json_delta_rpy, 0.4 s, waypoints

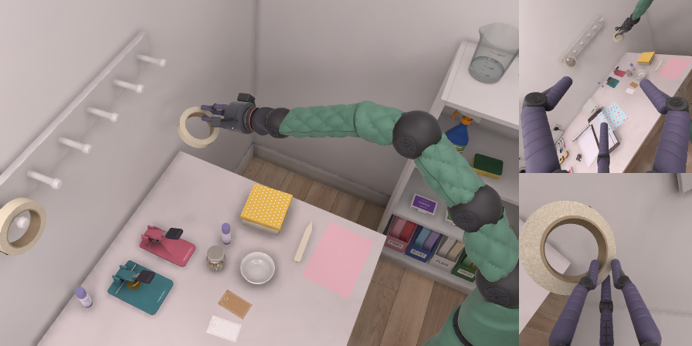R 498 -876 336, 59 -71 -38, 25 -29 92, 21. L 458 23 614, 24 -92 -30, -97 -21 -14, 102. Camera 697 34 1353, -21 -54 -81, -94 33 3

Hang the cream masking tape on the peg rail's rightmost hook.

{"right": {"position": {"x": 0.3, "y": 0.9, "z": 141.5}, "rotation": {"roll": -19.1, "pitch": -15.9, "yaw": 5.6}, "grip": 0.00}, "left": {"position": {"x": -0.5, "y": 0.7, "z": 0.6}, "rotation": {"roll": -0.1, "pitch": -0.1, "yaw": 0.0}}}
